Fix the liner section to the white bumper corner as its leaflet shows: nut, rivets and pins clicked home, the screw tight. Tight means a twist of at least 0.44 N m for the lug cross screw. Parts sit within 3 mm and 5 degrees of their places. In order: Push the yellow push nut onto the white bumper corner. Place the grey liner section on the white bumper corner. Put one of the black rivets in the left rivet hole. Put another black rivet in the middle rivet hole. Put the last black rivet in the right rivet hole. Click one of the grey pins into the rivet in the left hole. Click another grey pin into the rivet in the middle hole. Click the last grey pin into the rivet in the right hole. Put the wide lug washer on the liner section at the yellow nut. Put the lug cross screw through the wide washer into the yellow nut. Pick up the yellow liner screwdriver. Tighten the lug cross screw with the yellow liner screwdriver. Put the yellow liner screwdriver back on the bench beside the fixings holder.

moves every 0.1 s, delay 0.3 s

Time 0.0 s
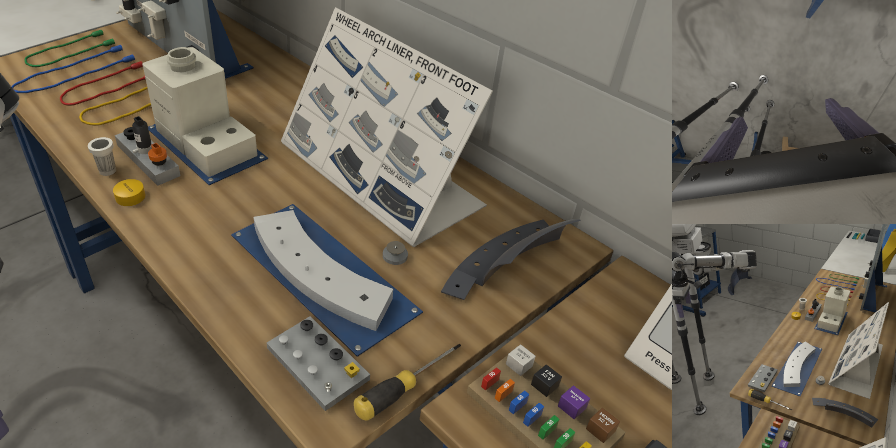C542 R401647340500600499588500453110e384607428

hold
B501499500
B502496500
B505492500
B508487500
B510483500
B512479500
B515476500
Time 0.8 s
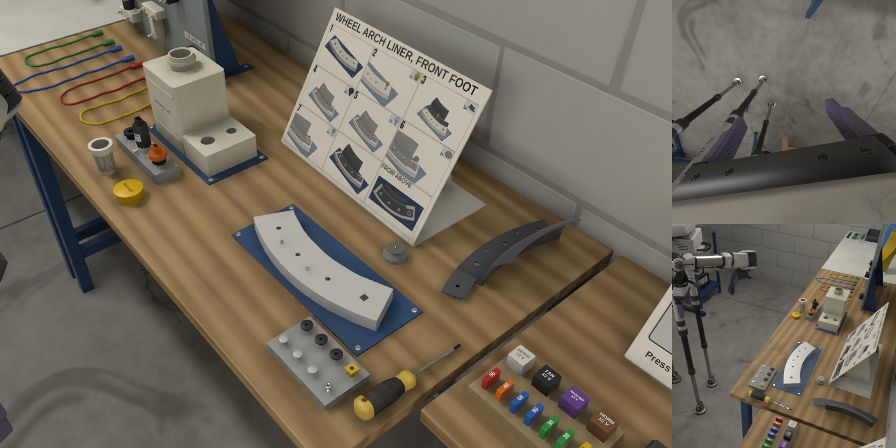C542 R404647340500600499588500453110e388606428

B517472500
B519469500
B521466500
B522464500
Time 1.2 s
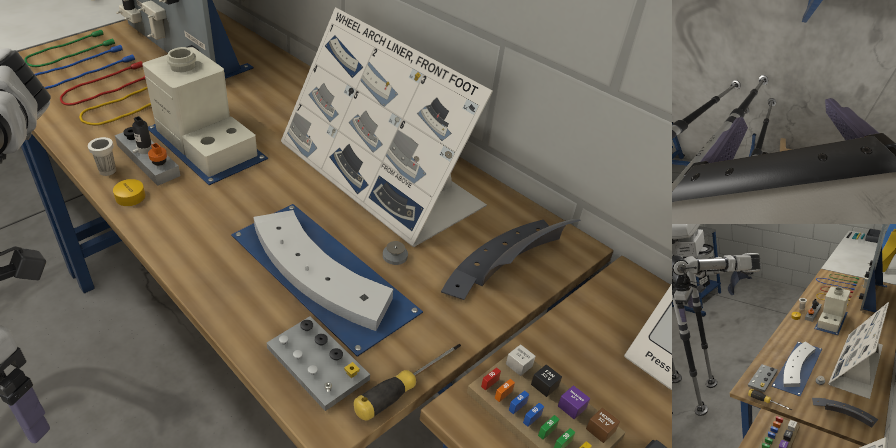C542 R415647341500600499588500453110e399606428

B523461500
B525459500
B526457500
B527456500
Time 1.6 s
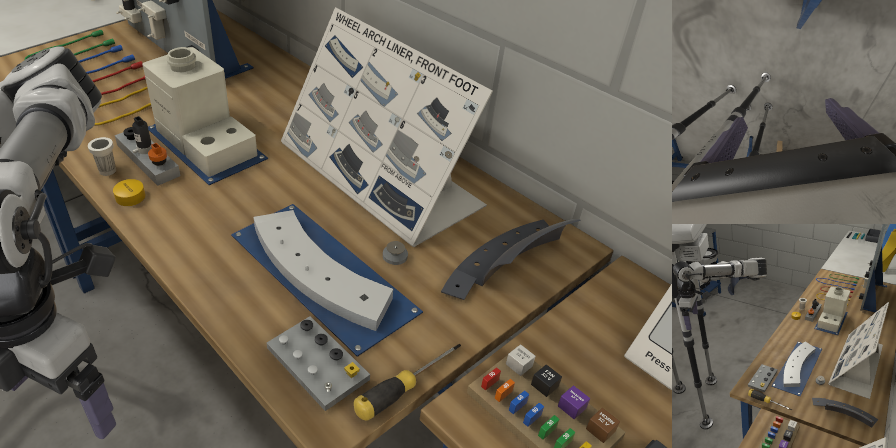C542 R432647342500600499588500453110e417607429

B527456501
B527456501
B527455500
B527455500
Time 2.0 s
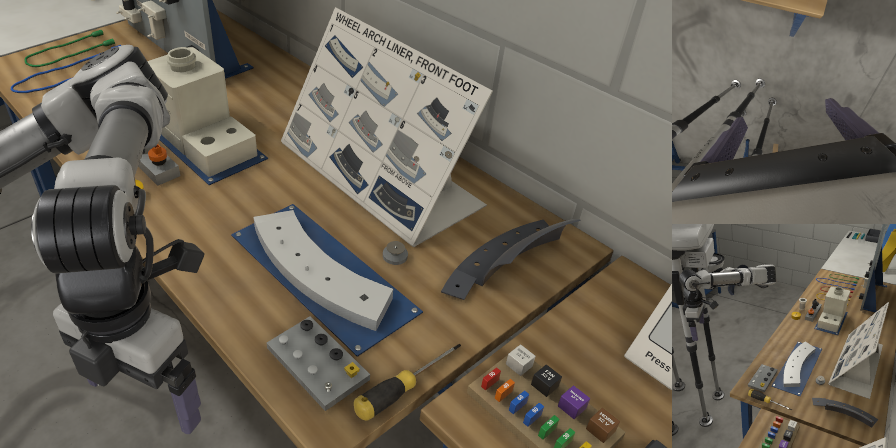C542 R454647343500600499588500453110e439606431

B527456500
B526457500
B525459500
B524461500
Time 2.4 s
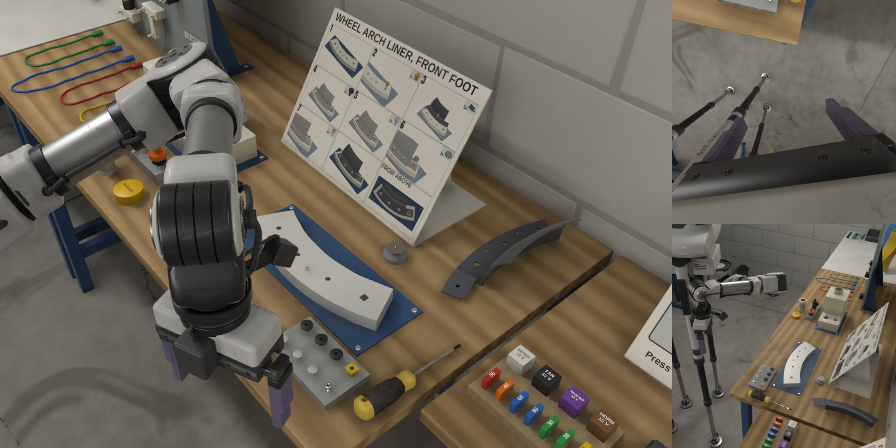C542 R476647344500600499588500453110e461607432

B522463500
B521466500
B519469500
B517472500
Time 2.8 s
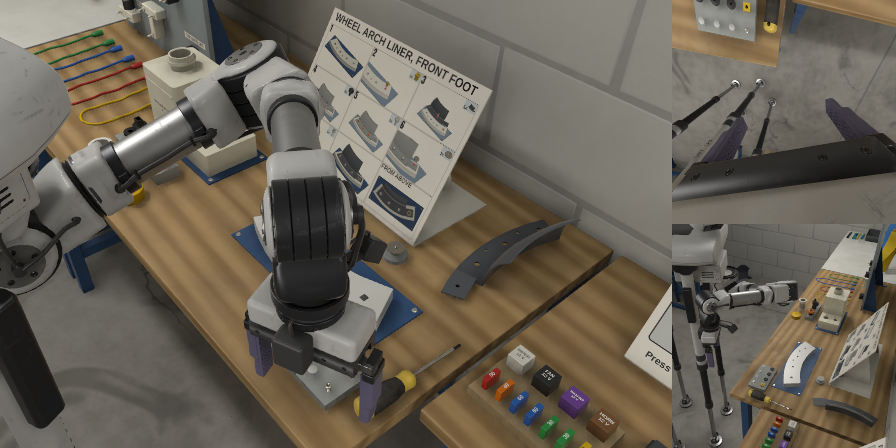C542 R496647346500600499588500453110e481607433

B515475500
B513479500
B510483500
B508487500
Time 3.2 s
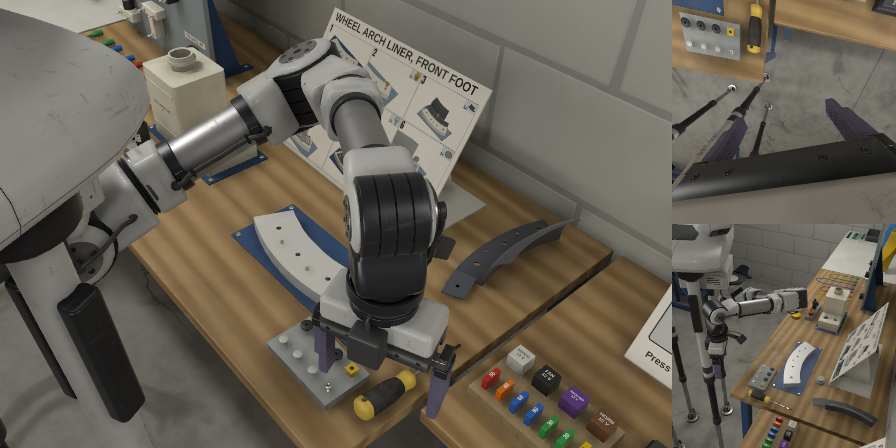C542 R511647347500600499588500453110e495607434

B505491500
B503495500
hold
hold
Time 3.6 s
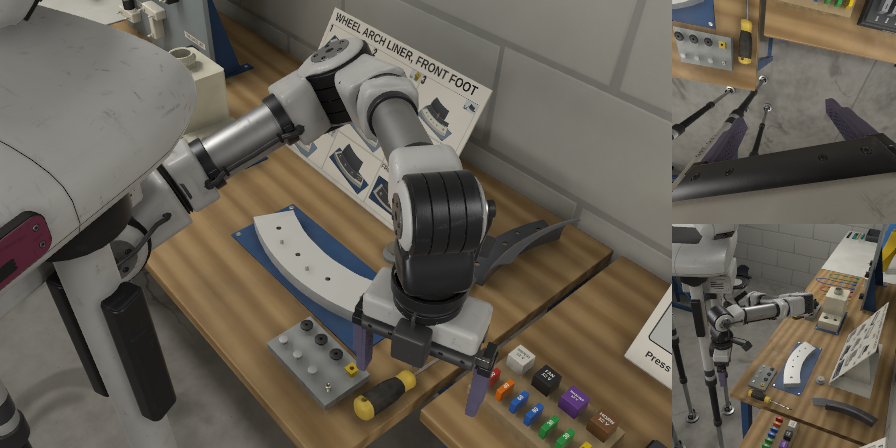C542 R519647347500600499588500453110e502607435

hold
hold
hold
R497507508500501500460
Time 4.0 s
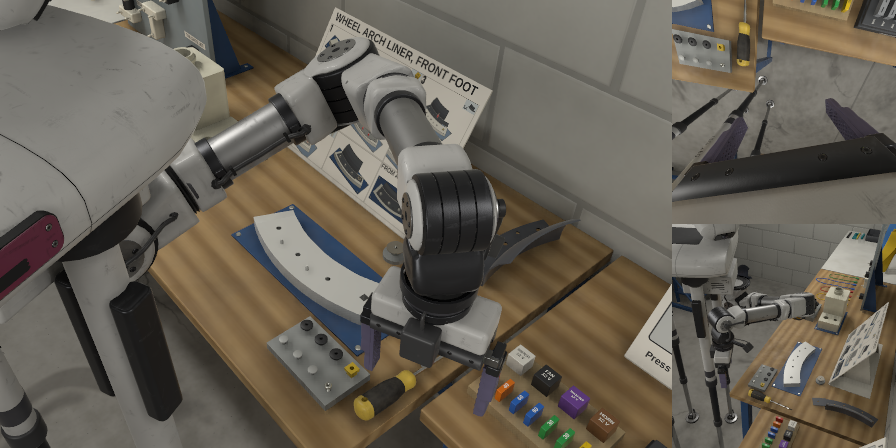C542 R520647347500600499588500453110e502607435

R493514517500503500460
R488522528500505500460
R485527535500508500500
R484530539500510500460
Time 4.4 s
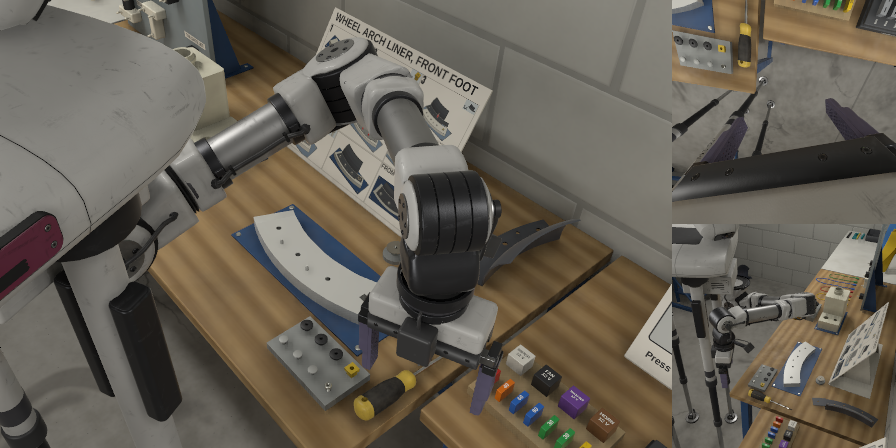C542 R519650350500600499587500451110e501608438

R483530540501511501460
R483531540501511501460
R483531540501511500464
R483530540500511500500
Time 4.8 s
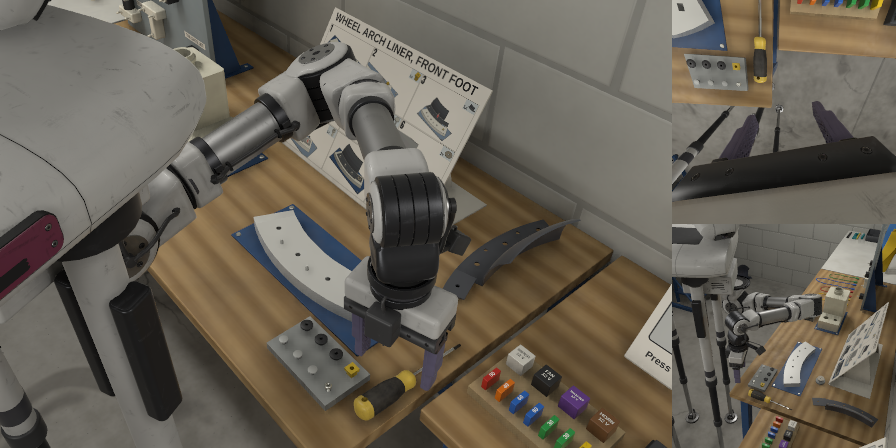C542 R513662366500600499580499440062e493618454

R483530539500511501500
R485532535501510501500
R487533530501508500500
R491529519500505500500
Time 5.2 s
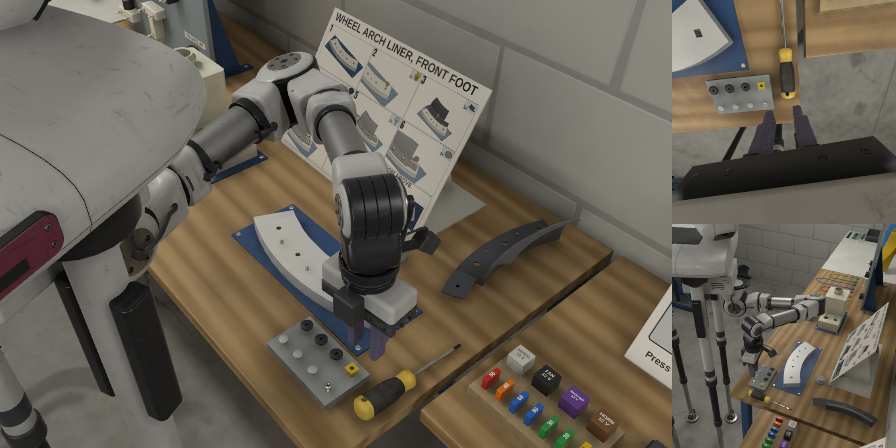C542 R506675383500600499569499428026e478630469

R496522509e488516505
R499512503e496510502
R500505501
hold
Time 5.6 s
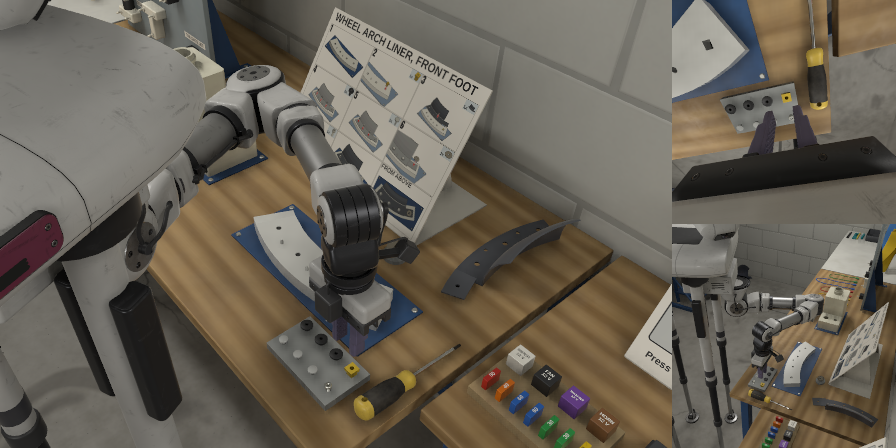C542 R502687392500600499563500422026e467638476

R500499500
hold
hold
hold
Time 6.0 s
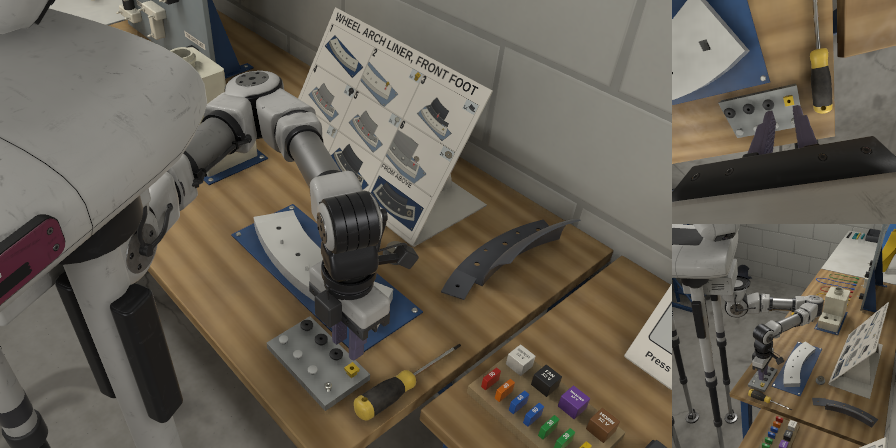C542 R502688392500600500563500422026e467639476

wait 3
R502507498
R504515497
R505519497
R504519498
R502517498
R500513499
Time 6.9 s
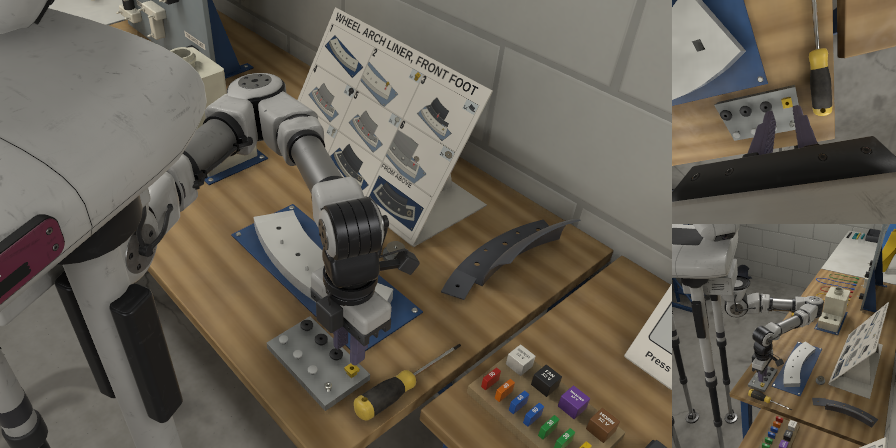C542 R503693391500600500563500422026e468642475

R500507500
hold
hold
hold
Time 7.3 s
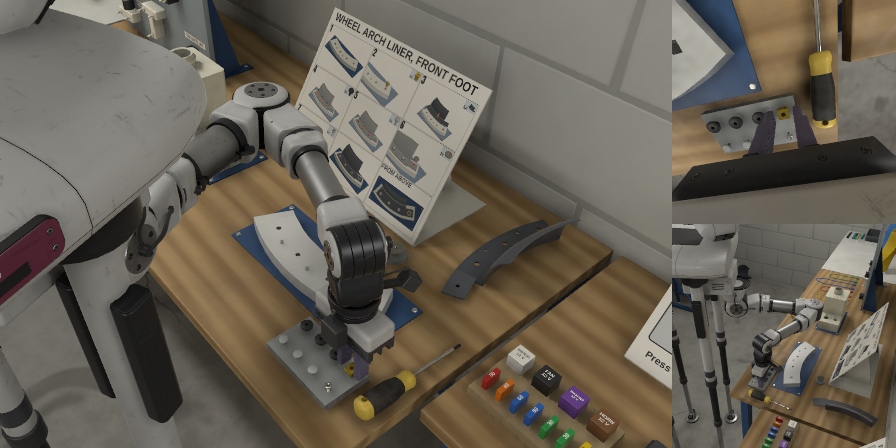C542 R504699391500600500563500422026e468644475

R500500500501500500474
hold
hold
hold
hold
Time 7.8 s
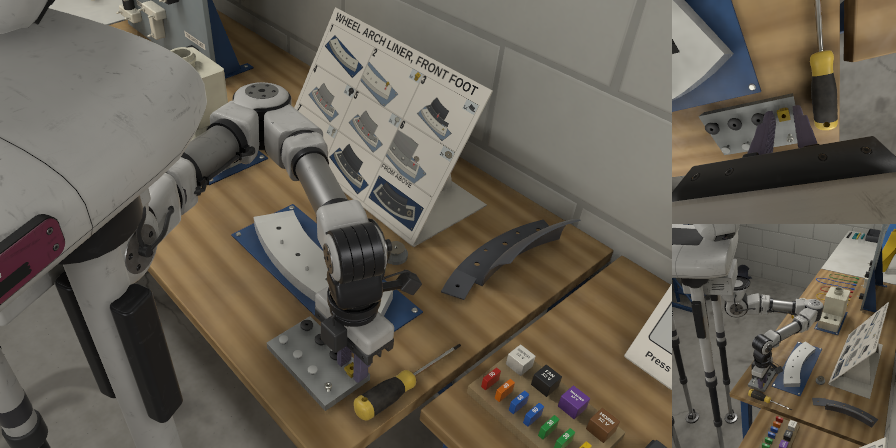C542 R504699391500600501563501422024e469644474

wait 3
R500498500
R500496500
R500492500
R500489500
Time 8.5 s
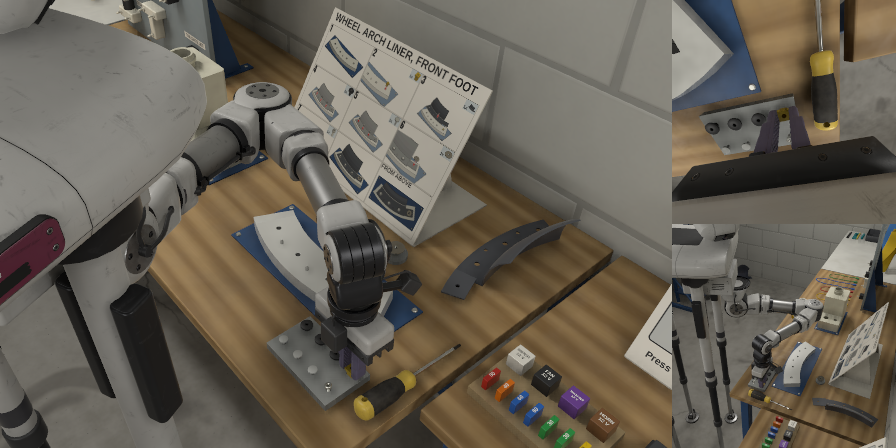C542 R504699391500600501563501422015e469644474

R500483501
R501478506
R504476521
R506478537e467495514
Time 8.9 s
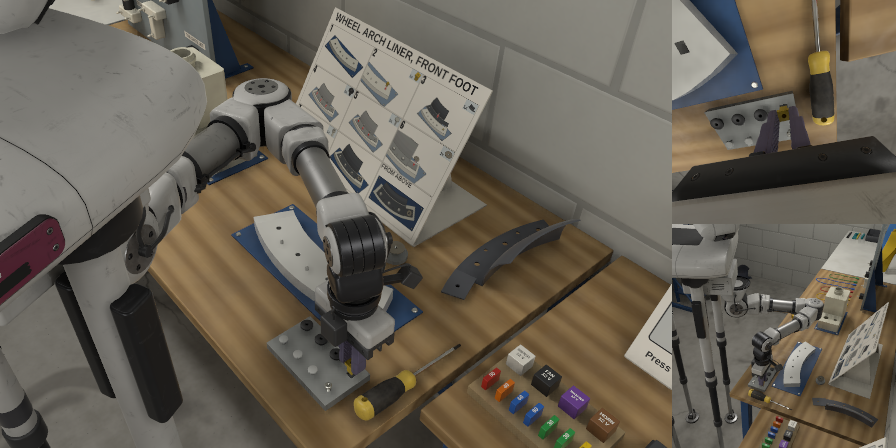C542 R504694391500600501563500422015e469641475

R507484546
R508491550500501500500e456490515
R508497550
R507500546
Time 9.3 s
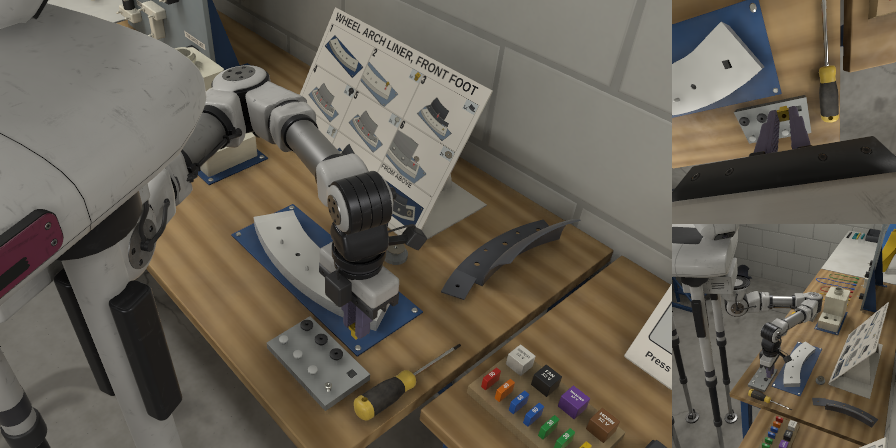C542 R506685405500600500563500422015e457638480

R505508531e478495504
R502513515
R501510505
hold
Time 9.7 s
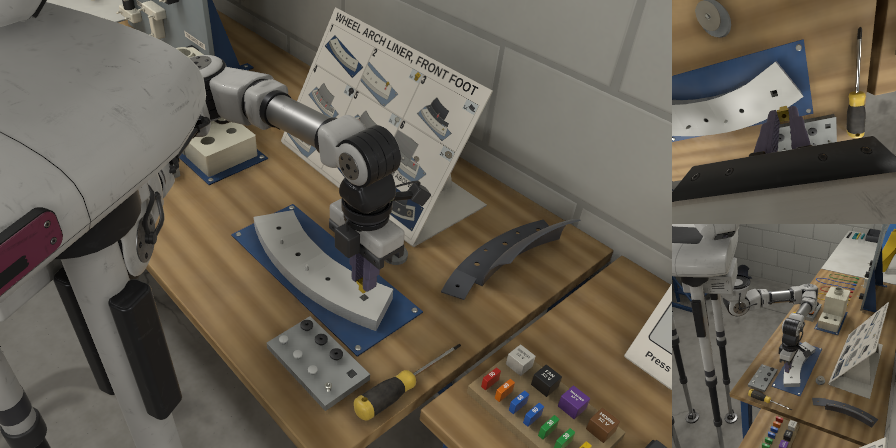C542 R509686423500600500562500422015e442636484

hold
hold
hold
hold
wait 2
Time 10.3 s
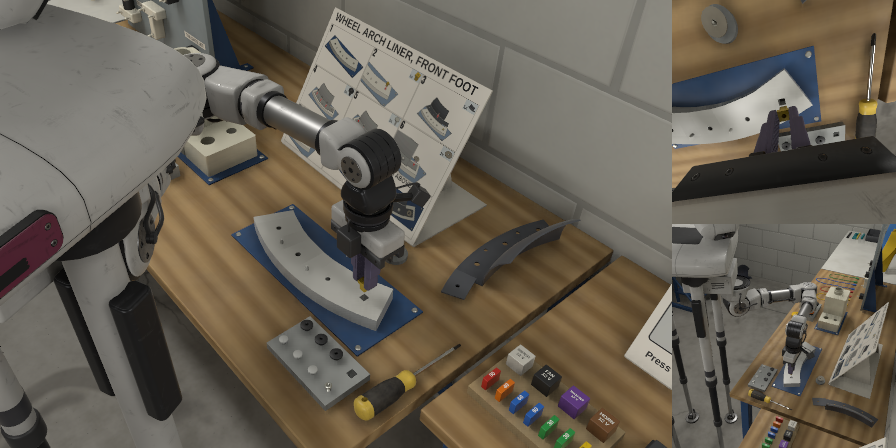C542 R509688424500600500562500422015e441636484

R501506502500499500500
R501512504
R500513503
R500511501
R500509500
R500507500
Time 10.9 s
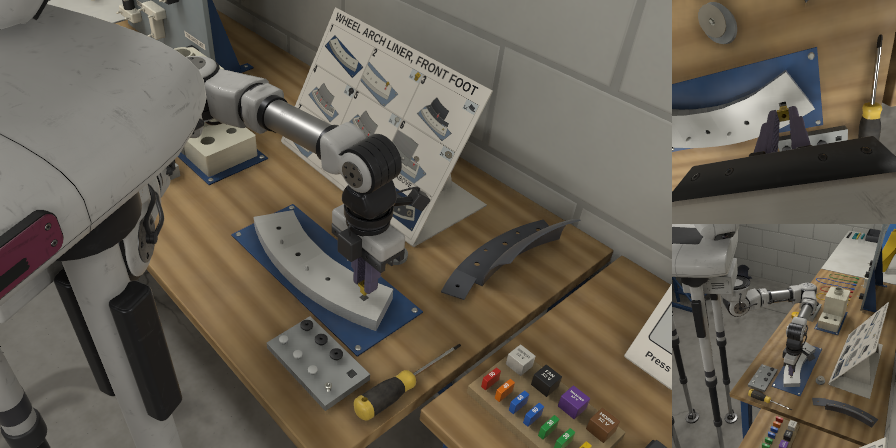C542 R510692425500600500563500422015e441638484

R500505500
hold
hold
hold
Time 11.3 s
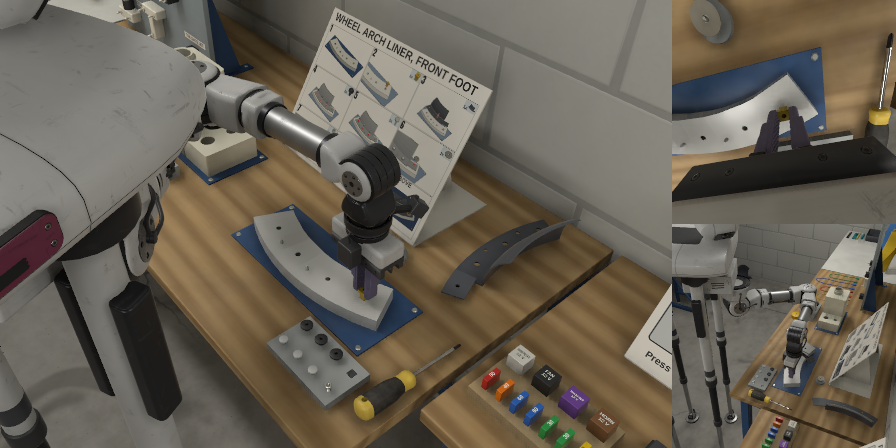C542 R510695425500600501563500422015e440639484

R500503500
R500506500
R500508500
R500508500
R500505500499499500500
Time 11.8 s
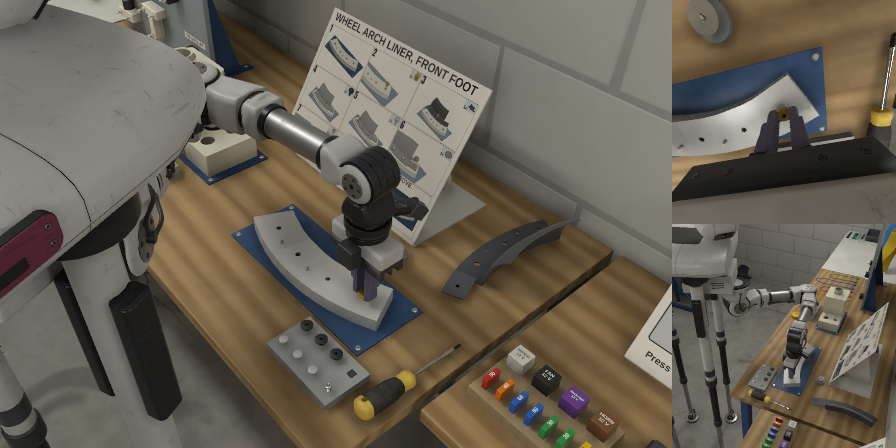C542 R510696425500600501563500422015e440640484

hold
hold
R501501499
R501499499
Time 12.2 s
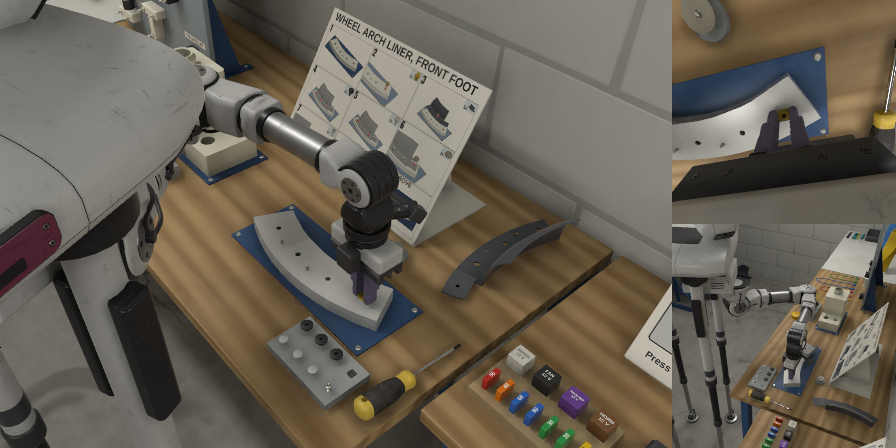C542 R509698425500600500563500423015e440641484

R501498499500500500500
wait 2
R501501499500500500514
R501503499500500500512
R501504499
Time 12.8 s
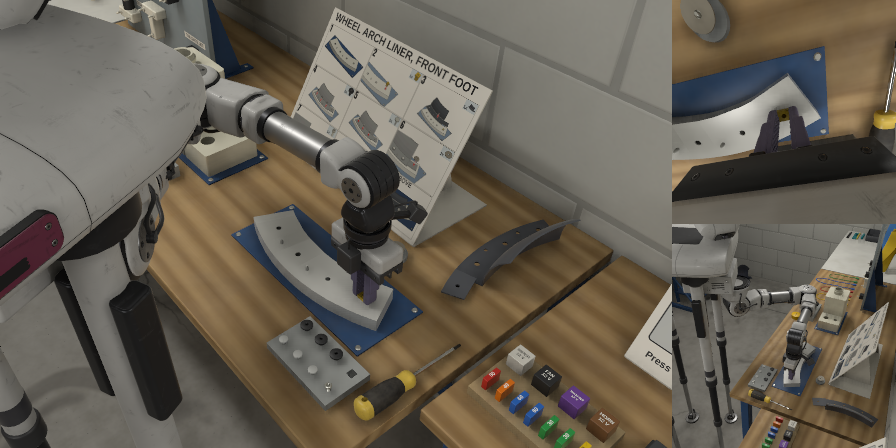C542 R509698425500600500563500422015e440640484

hold
hold
hold
hold
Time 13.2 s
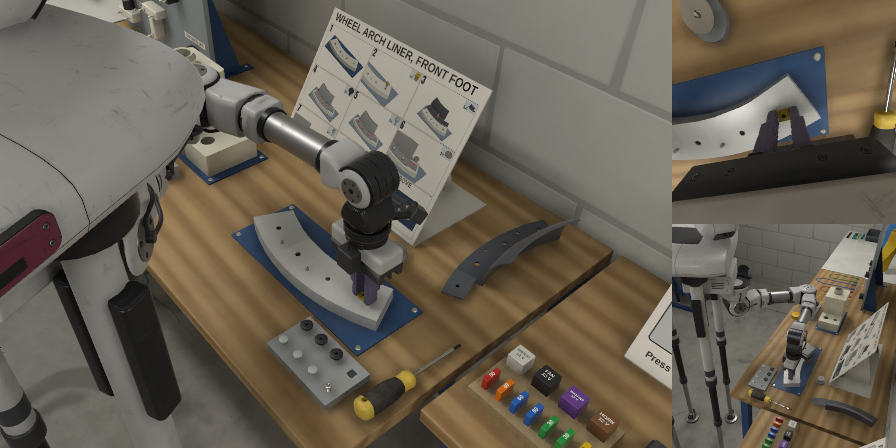C542 R509698425500600500563500422026e440640484

hold
R502491500500500500507
R506479502501500501500
R519473506503500503500
R534472509505500504500
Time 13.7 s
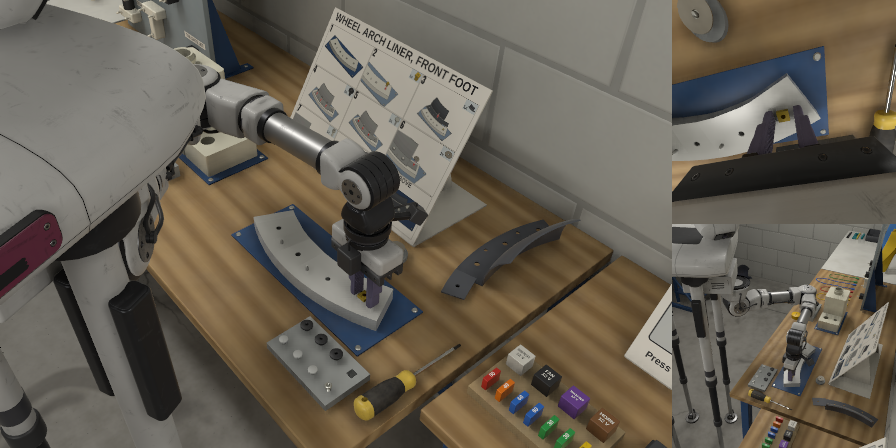C542 R510697425500600500563500422027e440640484

R543473511507500506500
R545474512509500507500e548459481
R547476513510500507500e548450474
R548478514511500507500e549456468
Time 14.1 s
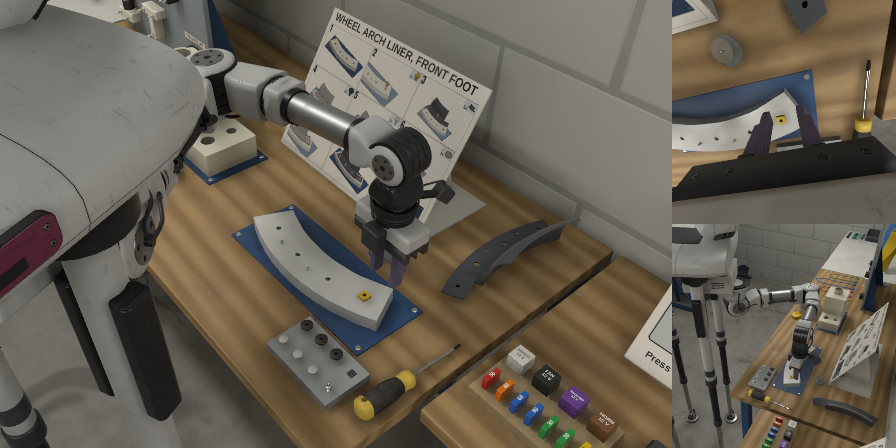C542 R522685428494600506562509422034e454630481

R550483514511500508500e549474466
R551488515511500508500
R551493515511501508500
R551496515511501508500e549495453
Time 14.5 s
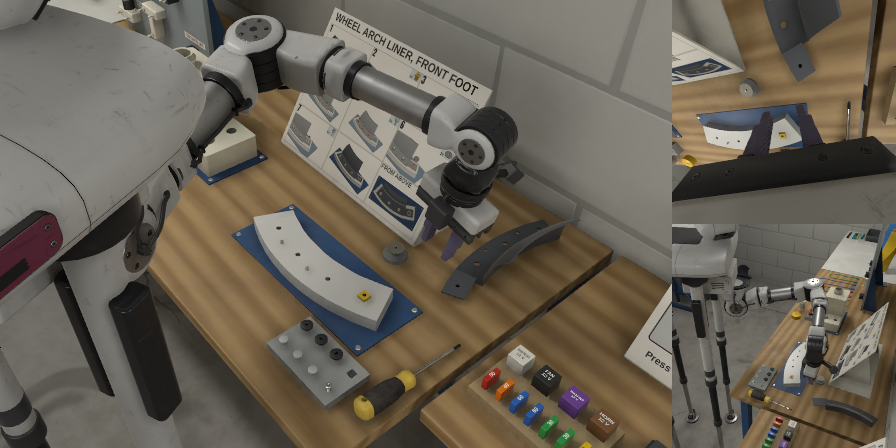C542 R543676434482596521560528425034e475614468

R552498515510500508500e548500447
R552499514510500506500
R545505512508501505500
R537511511506501504500
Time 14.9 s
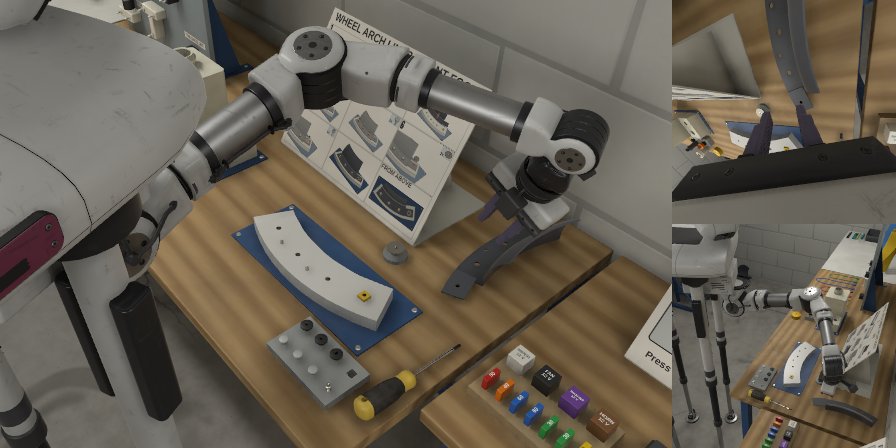C542 R565674439471589535555546430034e496612448

R527514510505501503500
R515517509504501502500
R506517508503501501500
R501511506
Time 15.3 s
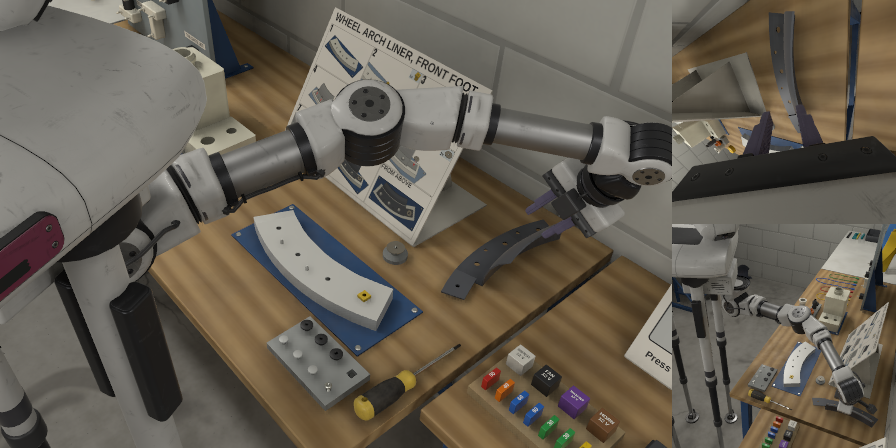C542 R581677443465584542552555434034e511623426

hold
hold
hold
hold
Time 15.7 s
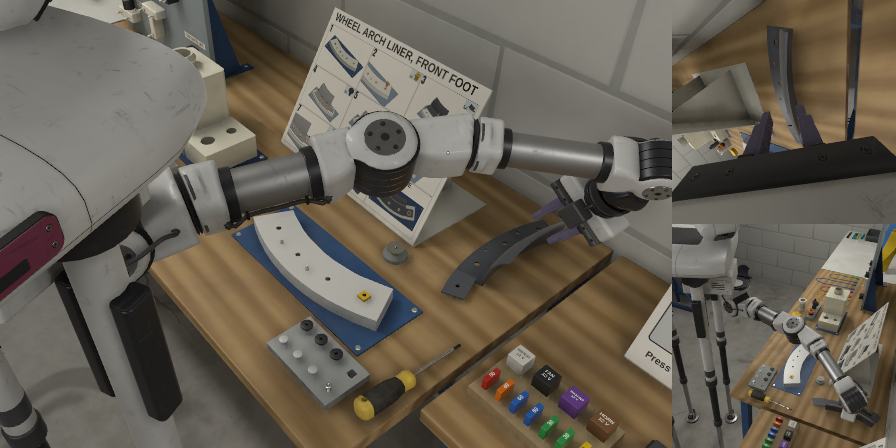C542 R582681446464582545551557435034e512627423

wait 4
R498509501
R494519503
R492524507500501500500
R491523510
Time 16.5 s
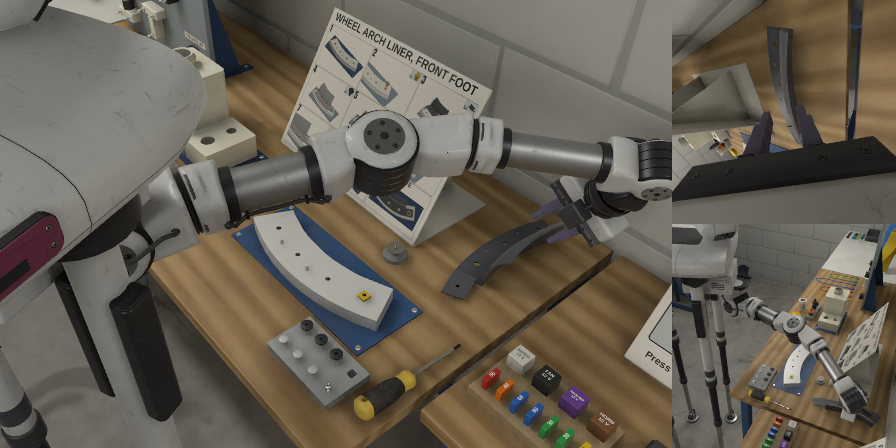C542 R582682446465582545551557435034e512627424

R490522511
R490522512
R492520511
R493516509
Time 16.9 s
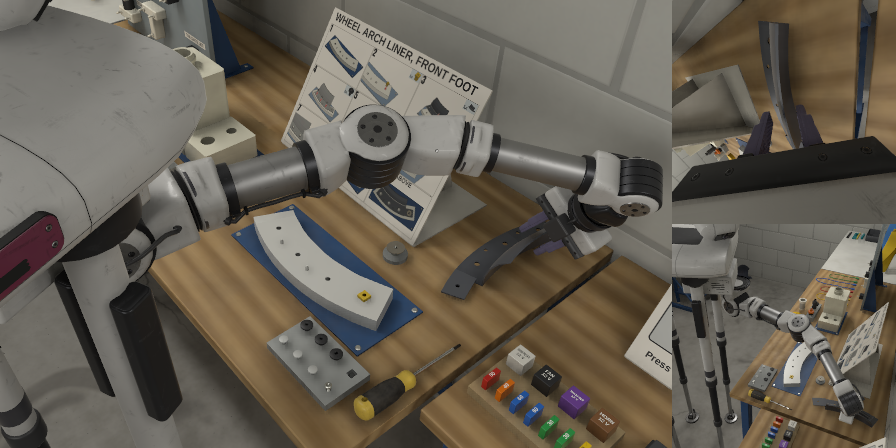C542 R578692449465582545550557435034e509629432

R496509505
hold
hold
R500500500
